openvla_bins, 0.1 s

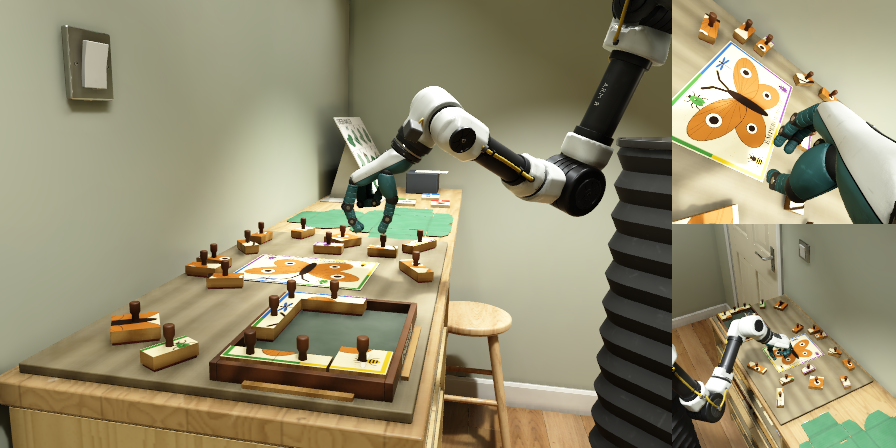R 60 2 1013, -1 98 20, -95 -7 31, 27, tips 15 26 124, 24 68 125, 6 68 125, -10 40 66, -21 39 60. Base. Camera 277, 1 -98 -19

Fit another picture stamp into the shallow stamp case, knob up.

126 127 136 128 98 123 72 128 128 128 128 128 128 128 128 128 128 128 128 128 128 128 128 128 128
